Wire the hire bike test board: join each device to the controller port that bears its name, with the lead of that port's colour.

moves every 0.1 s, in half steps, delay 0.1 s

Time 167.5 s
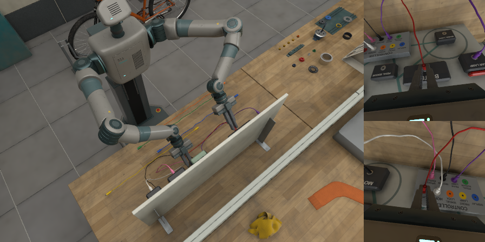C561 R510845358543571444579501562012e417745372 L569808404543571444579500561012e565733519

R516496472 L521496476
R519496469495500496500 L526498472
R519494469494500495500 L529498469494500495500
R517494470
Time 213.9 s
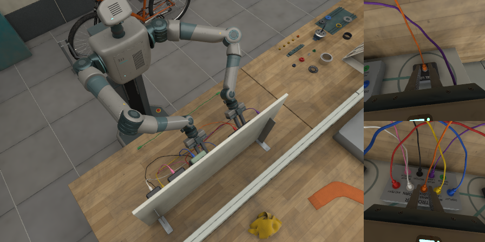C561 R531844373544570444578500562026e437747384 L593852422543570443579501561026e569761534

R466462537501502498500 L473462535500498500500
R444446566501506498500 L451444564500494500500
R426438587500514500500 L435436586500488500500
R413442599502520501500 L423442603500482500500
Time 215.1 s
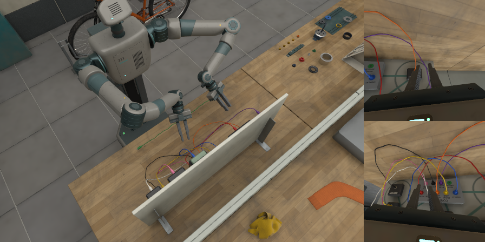C561 R499833399519571432597499526026e441740389 L569840459560571464551501586026e569760551

R423526501499552502500 L466520574501448498500
R423528501500552503500e506536502 L468520572501448498500
R422528502500552500500e509520508 L466520574501450498500
R418528507500552500500e511512509 L465520572500450500500e495532456
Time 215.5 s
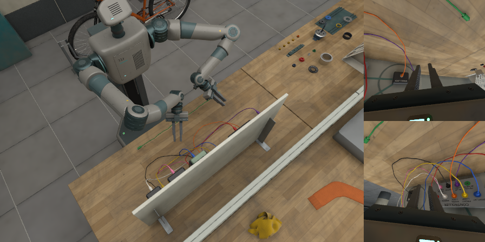C561 R487838399499571430600500498026e443747389 L564843471568571482524501597026e569766544

R413530513500552500500e505518504 L465520572500450500500e495526456
R405530519500552500500e502520501 L465520572502448501500e495516451
R397532528502552501500e502514501 L465520572503448500500e496512452
R385534539502552501500e497520497 L463520571503448500500e496508455
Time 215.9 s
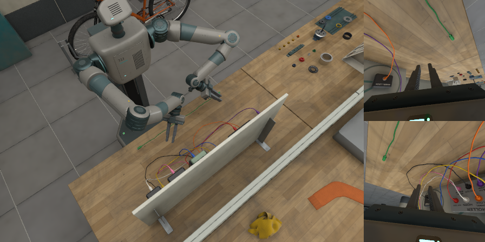C561 R474843401479571433595500470026e444749390 L559847483570571501497501600026e568771538

R375536551500552503500 L465522572501450498500e496510465
R365536561499552502500 L465522572500450500500e497508476
R360540563499550502500 L465528575500450500500e495506478
R361550558500548500500 L468536578502448501500e496502481
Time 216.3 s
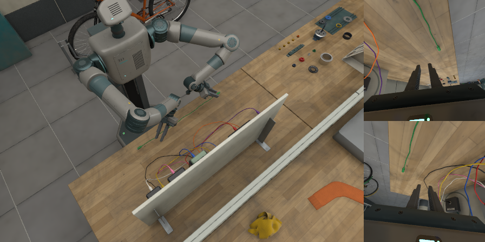C561 R456849408461571442583500444026e442753389 L554851494567571521470501595026e568773532

R370560545502542501500 L475548579503452500500e500496484
R393572522502532501500 L493562567502462501500e500498494
R419576502 L509570555500476500500e499506504
R447566489500510500500 L517562538
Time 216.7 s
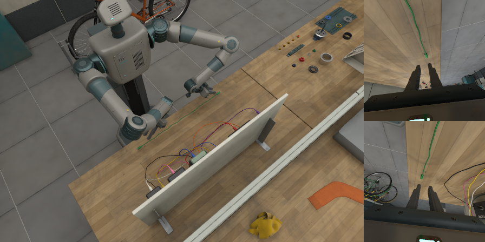C561 R435858416448571453568500426026e436764385 L550858506560571538446500584026e567773529

R466550487 L518548525
R481530492 L512530513
R488518495 L505516507
L500506503500500500500
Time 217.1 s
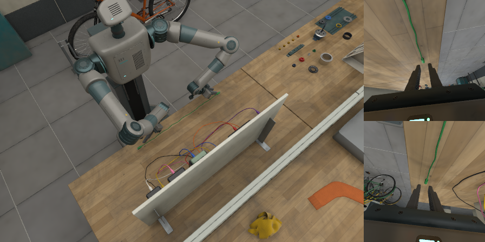C561 R429867414446571455564500423026e432771383 L553867511557571541442500581026e567774531

hold
hold
hold
R491512489500502500500 L509512505500498500500
R484526479500504500500 L519524508500496500500
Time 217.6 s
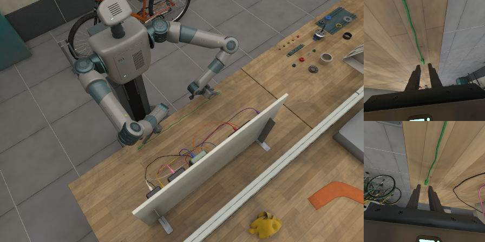C561 R428868414446571455564500424026e432772383 L554868511557571541442500581026e567775532

R478538471 L528536513501494498500
R475542468500504500500 L531542513
R478540473 L527538515500496500500
R478532479 L521530512
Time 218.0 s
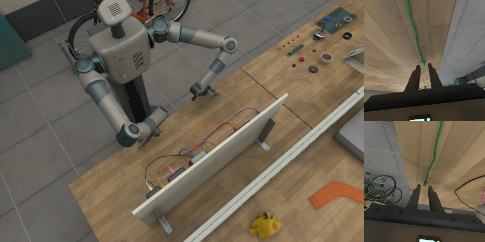C561 R426873410445571456563501422026e429774381 L557873513557570543440500580026e567776533

R485522487498502499500 L514520512
R488514492 L508512506
hold
R494504498500500500500 L502502501
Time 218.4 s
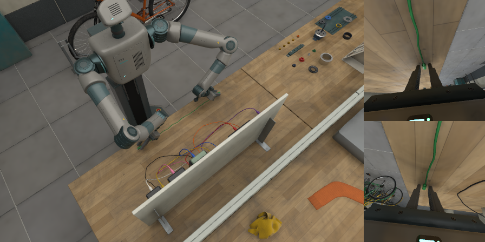C561 R423877407444571456562500421026e426777380 L561878514556571543439499579026e567777535

hold
hold
hold
R497500500500500500474 L497498500500500500474
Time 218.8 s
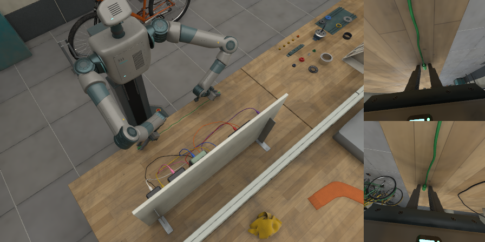C561 R423878407444571456562500421026e426777380 L561878515556571543439500579026e567778535

hold
hold
hold
R499496502 L497496500
R502474501500498500500 L497476497
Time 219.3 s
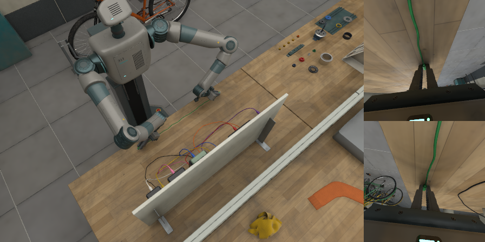C561 R423878407444570456562500421012e426777380 L561878514556571543439500579012e567778535

R506450502500494500500 L496454489501504498500
R520422498500482500500 L504436467501514498500
R532406496500470500500 L515432445501524498500
R539406494500462500500 L526436423498534499500
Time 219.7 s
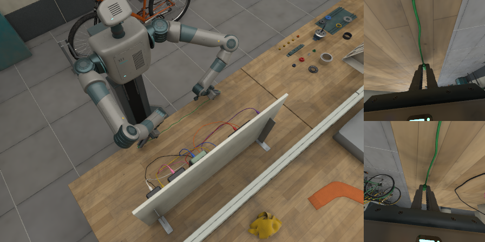C561 R425870407447571454566500425012e427773379 L561872512558571541442499582012e567775536

R541414492500460500500 L535444409498540499500e506452468
R539426491500460500500 L538448399498544499500
R536432491498462499500 L541448393501548498500
R536436491498462499500e525436516 L539448392501548498500
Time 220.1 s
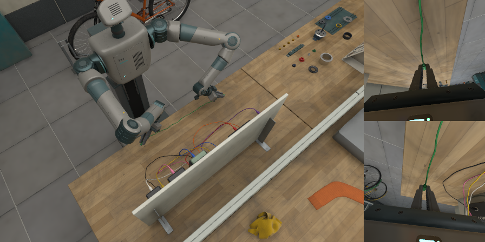C561 R431857405458571443581500441012e431761380 L567863497565571528461500592012e568768532

R536434491499462502500 L537450395500548497500
R542430488499458502500 L526454404498544499500
R547428485500456500500 L514458412498540499500
R549428479500452500500 L498462419500536500500
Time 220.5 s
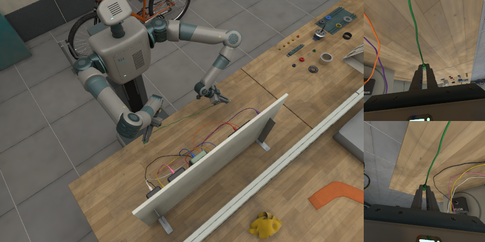C561 R437848404470571436590500457012e435751382 L572857483570570513483500598012e569760528

R550430475500452500500 L484464423500534500500
R553436469498452499500 L468466426500534500500
R553440466498454499500 L453466426500534500500
R550446466498456499500 L432464419500540500500
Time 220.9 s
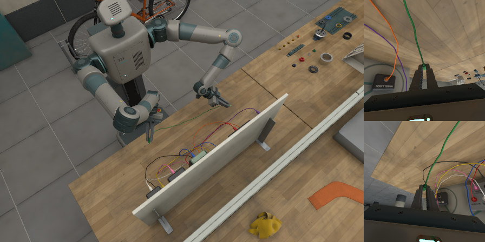C561 R447836399490571430599500485012e434738383 L571851469571570497504500600012e569756524

R546452468500458500500 L417458409500544500500e487476432
R541456470500462500500 L402456402500548500500e482472425
R540458468500464500500 L396454396500548500500e479472419
R539458470498464499500 L394454397500548500500e478468421
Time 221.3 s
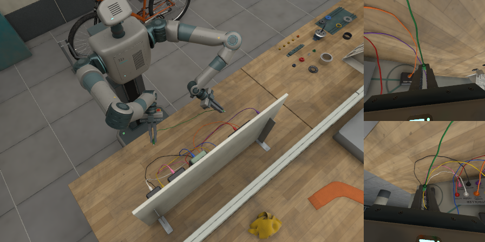C561 R454829394506571429600500508012e429727381 L558844454568570480528500596012e567752515

R540458471498464499500 L394456397500550500500e472466419
R540460471500464500500e438460477 L392456398500550500500
R540458471500464500500e423476464 L392454398500550500500
R540458471500462500500e410494455 L395458401500548500500
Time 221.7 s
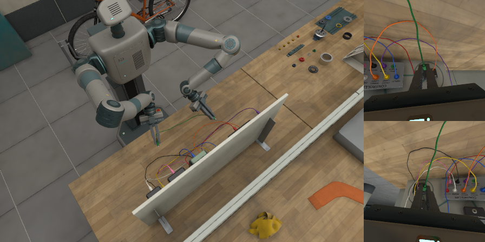C561 R460823390518570431597500525012e422719380 L544838440562570465550499587012e563747502

R541456470500460497500e403498454 L400460405500546500500
R548454468500458497500e402488461 L415472412500540500500
R554452467500456497500e399492464 L435488416499536502500
R553460471500460500500e412506468 L467520415499526502500
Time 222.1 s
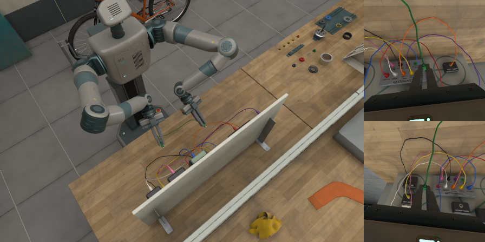C561 R468816384534571438588500547012e408717373 L527832423550571450572499570012e558742491

R547472479500468500500e434510476 L498552412499520502500
R532486487e463512485 L527580415
L546594418
R508500499 L556602424
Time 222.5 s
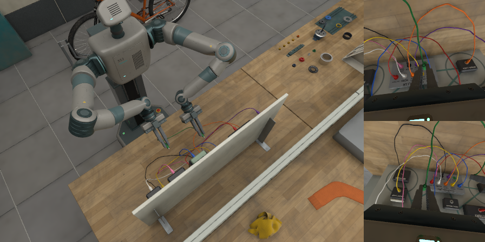C561 R475812381543571444579500561012e396717369 L526841408544571445578499562012e555745486

R509504502 L561602425
R513510503 L561590428
R519514503 L557572433
R519514503 L548548444
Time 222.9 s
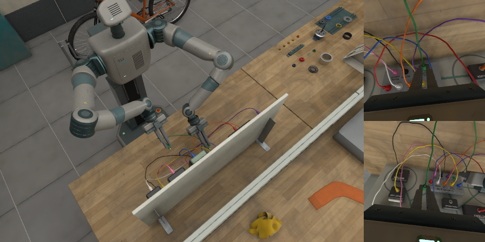C561 R477813380544571444579500562012e396718369 L535856396544571445579500562012e553755483

R516512503 L539528457498500499500
R510508503 L526512472
L514504486
hold
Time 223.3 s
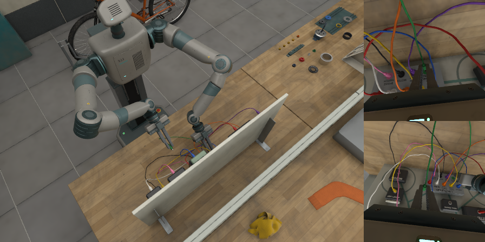C561 R480815381544571444579500562012e399720369 L541861389544570444579500561012e551760480

hold
hold
hold
hold
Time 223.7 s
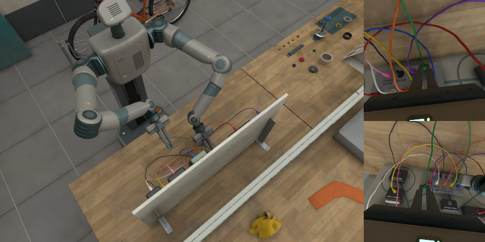C561 R480815381544571444579500562012e400721369 L542861388544570444579500561012e551760480

R500498503 L500498503
hold
hold
L505496497
L509496492502500501500e498506499
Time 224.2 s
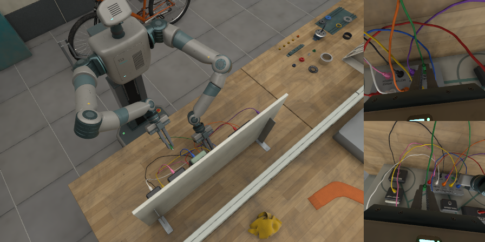C561 R480815381544571444579500562012e400721369 L542861388544570444579500561012e551760480

L510494488e502510504
L510496488e504516508
L510496488
L510498488498500499500
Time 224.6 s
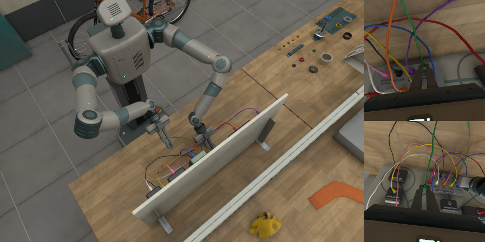C561 R480815381544571444579500562012e400721369 L544861387544571445579499562012e551761481

L510498488
L512496486497500497500
L517496486
L520496483495498496500
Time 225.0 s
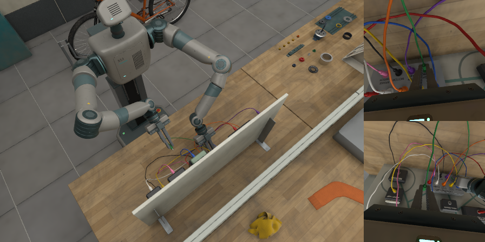C561 R480815381544571444579500562012e400721369 L545861385543571444579500561012e551762481

L522496480
L524496478494498495500
hold
L521494484
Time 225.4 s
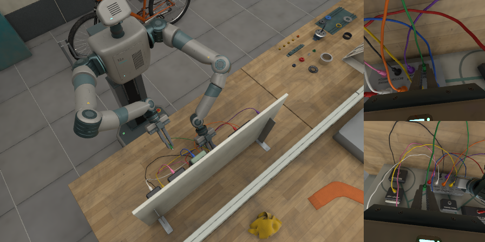C561 R480815381544571444579500562012e400721369 L546861384543571444579500561012e551763481

hold
hold
L514496493497500497500
L506496500498500499500
L500498506
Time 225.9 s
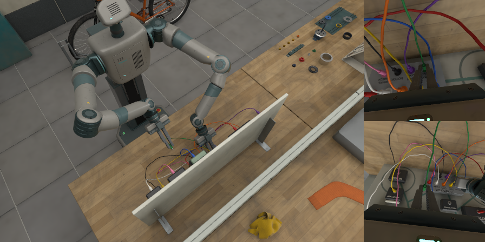C561 R480815381544571444579500562012e400721369 L546861384543571444579500561012e551763481

L496498507498500499500
L496498507500500500500
L496498507
hold
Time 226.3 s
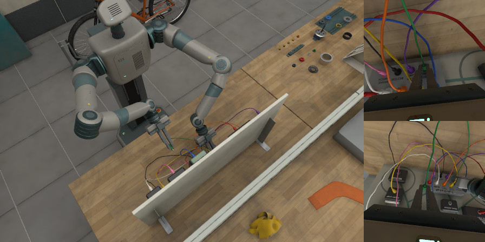C561 R480815380544571444579500562012e400721369 L546861384543571444579500561012e552763481

hold
hold
L497496503500500500500
hold
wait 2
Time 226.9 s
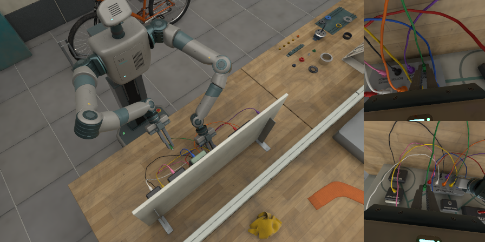C561 R480815381544571444579500562012e400720369 L546861384543571444580500561012e552763481

L499496504500500500514
hold
hold
hold
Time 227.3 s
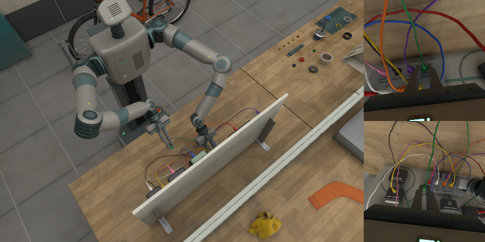C561 R480815381544571444579500562012e400720369 L546861384543571444580500561026e552763482

L497498503
L490486515
L477470530
R497498503 L460454553
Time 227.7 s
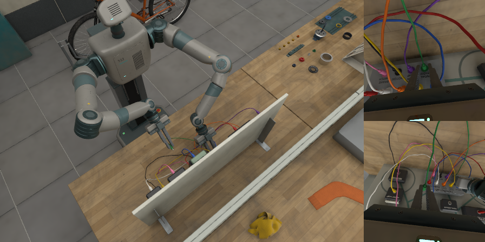C561 R480815381544571444579500562012e400721369 L545860385543571444580500561026e552762482

R499498504 L445442571500498500500
R515496513 L433440585
R536494523 L428446594
R568492537 L440454604e518476531
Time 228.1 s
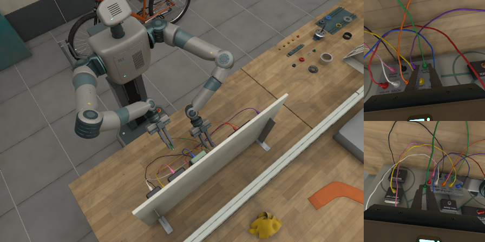C561 R481815381544571444579500562012e401721369 L537852396543571444579500561026e555758486

R596490547 L462460612
R614490557 L504468613
R623488562e611504558 L542478609e549500612
R625488559e607508559 L572484600e555508636
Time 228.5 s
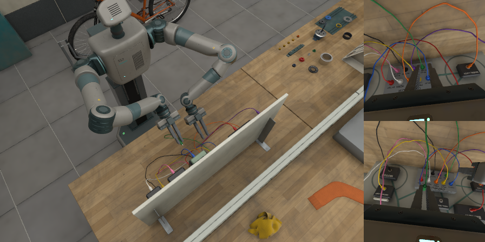C561 R496814388543571444579500561012e414721374 L532846412543571444579500561026e559754493

R626488549498498499500e600510561 L587490595e551522659
R625494519 L595490589e542520664
R619500483 L598492586e532522669
R604506452 L590492579e520518653
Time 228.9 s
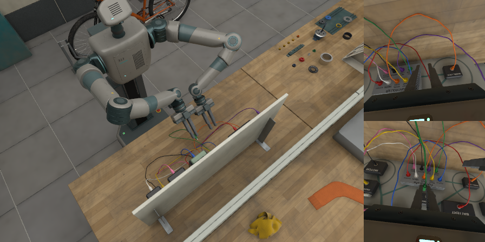C561 R517813395543571444579501562012e430722384 L546844427543571444579501561026e567756516

R585508433 L582492570
R563508435 L564492554
R544506448 L546494542e500504574
R527504465 L528496526e500506550
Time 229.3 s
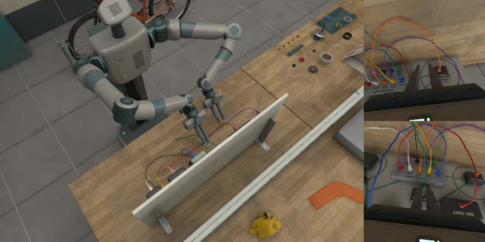C561 R531814386543571444579500562012e435726387 L559843438543571444579501561026e570758539

R512500479 L515496516e498512530
L506496508e499512517
hold
R497498497
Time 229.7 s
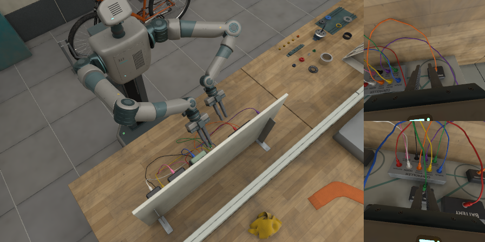C561 R534815382544570444578500562012e436728387 L562843441543571444579500561026e570759546

hold
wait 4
L496498499
R496498499
hold
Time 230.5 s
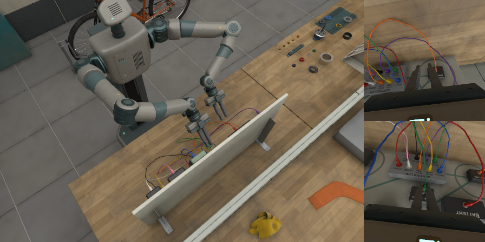C561 R534815382544570444578500562012e436728387 L562843441543571444579500561026e569760546

L496496499
hold
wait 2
R500496494500502500500 L497498500
R503496487
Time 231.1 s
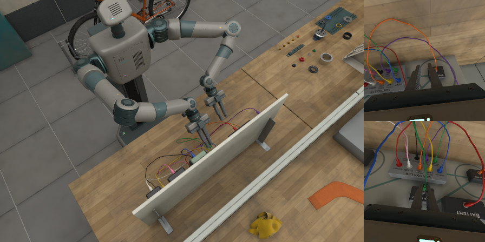C561 R534815382544570444578500562012e436728386 L562843440543571444579500561026e570760546

R506496484
R506496484
R507496485
R507496485
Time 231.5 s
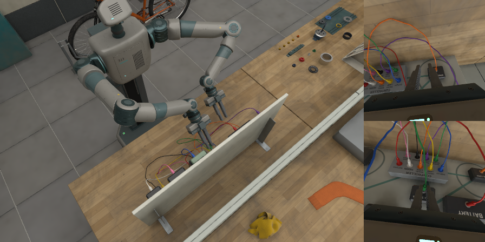C561 R534815380543571444579500561012e436728387 L562843440543571444579500561026e569760546

R507498485498500499500
R509498484
R508496481497500497500
R510496479
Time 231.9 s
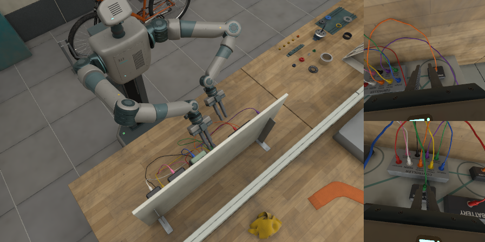C561 R536815378543571444579500561012e436729387 L562843441543571444579500561026e569760546

R511496475495500496500
R513496472
hold
hold
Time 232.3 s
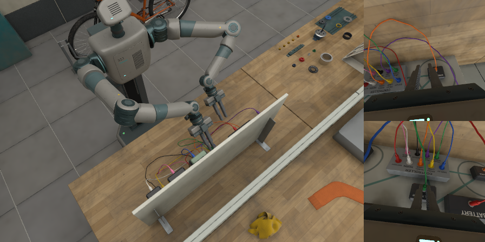C561 R537815377544571444579500562012e436730387 L561843441543571444579500561026e569760546

hold
hold
R503496487
R498496496497502497500
